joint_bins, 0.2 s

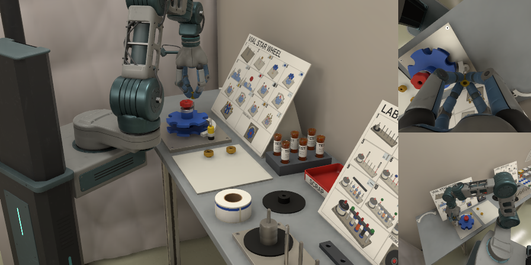R joints 83 -105 16 100 1 64 35, 432 -27 114, 0 -1 -100, 97 -24 0, 15, tips 0 -15 157, 16 0 157, 0 18 157, -17 0 157. Torso joints 574. Base. Camera -757 -1177 687, 66 63 -40, 68 -73 -4

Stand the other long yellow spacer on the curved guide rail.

127 128 131 129 128 124 129 0 128 128 128 128 128 128 128 128 128 128 128 128 128 128 128 128
